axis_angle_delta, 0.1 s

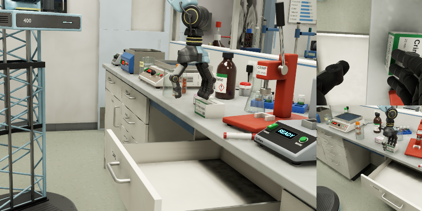R 854 212 1028, 0 0 -100, 52 86 0, 78, tips 0 -51 176, 30 50 178, 0 50 178, -30 50 178. Camera 1707 -970 1269, -64 74 -20, 75 66 5

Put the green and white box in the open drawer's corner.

position: 0.0 0.0 0.0; gripper: 8.1; thumb: 0.0 -0.1 0.0; index: 0.0 0.1 0.0; middle: 0.0 0.1 0.0; ring: 0.0 0.2 0.0
